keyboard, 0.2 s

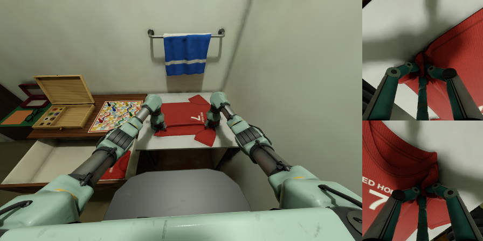R 206 672 516, 0 100 0, 5 0 -100, 11, tips 0 -7 147, 13 8 147, -16 9 147. L -148 672 494, 0 100 0, -5 0 100, 14, tips 0 11 146, 14 -8 146, -16 -9 147. Base. Head -3 50. Camera 866, 0 77 64, 100 0 0

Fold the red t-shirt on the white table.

R> a1 x11 thumb 0 3 0 index -2 -2 0 middle 2 -1 0 L> d1 f1 x14 thumb 0 -3 0 index -2 1 0 middle 2 2 0
